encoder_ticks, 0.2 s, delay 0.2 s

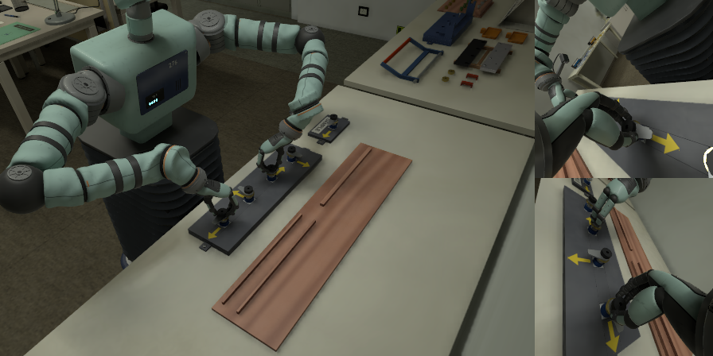R joints 70 76 -71 133 68 -59 61, 434 -157 52, -2 -1 -100, 77 64 -2, 18, tips 12 24 104, 20 55 105, 5 55 105. L joints 85 51 -78 99 139 -73 -49, 437 57 52, 0 0 -100, 56 83 0, 19, tips 13 -24 104, 20 -55 105, 5 -56 105. Torso joints 181. Base. Camera 991 -681 795, -47 60 -65, 81 58 -5
2846,2918,1239,3565,2822,1379,2746,18,12,24,104,20,55,105,5,55,105,3018,2626,1162,3174,3631,1213,1489,19,13,-24,104,20,-55,105,5,-56,105,181,0,0,2048

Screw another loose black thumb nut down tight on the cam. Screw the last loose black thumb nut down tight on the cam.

2878,2762,1219,3613,2873,802,3571,15,12,25,104,20,54,105,5,54,104,3075,2468,1144,2994,3832,794,1228,18,12,-24,104,20,-55,106,5,-55,105,180,0,0,2048
